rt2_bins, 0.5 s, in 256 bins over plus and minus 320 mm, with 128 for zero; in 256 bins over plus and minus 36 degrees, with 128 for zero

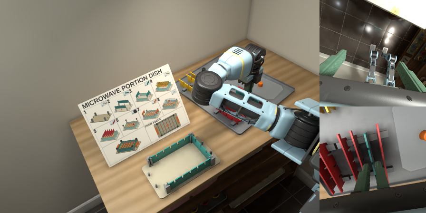R -115 -571 79, -1 0 -100, -100 5 1, 13. L 387 193 248, 0 0 -100, 0 -100 0, 110. Base. Camera 695 -97 905, -39 -60 -70, -76 64 -13

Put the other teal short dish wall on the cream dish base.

0 128 127 119 128 125 128 224 128 128 128 128 128 128 0 128 128 128
